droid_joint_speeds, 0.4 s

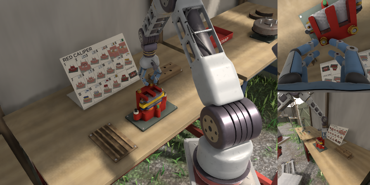R joints 69 46 93 0 40 -90, 409 -572 982, 0 -1 -100, 93 36 0, 28, tips 18 -21 146, 18 22 146, -18 21 146, -18 -20 146. Torso joints 548. Base. Camera 420 529 1752, 4 -79 -61, -100 -1 -5

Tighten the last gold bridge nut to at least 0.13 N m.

[0.10, -0.38, 0.28, 0.00, 0.10, -0.10, 0.63, 0.000, -0.030, 0.000, 0.000, 0.028, 0.000, 0.000, 0.029, -0.001, 0.000, -0.030, 0.001, 0.000, 0.000, 0.000, 0.000]
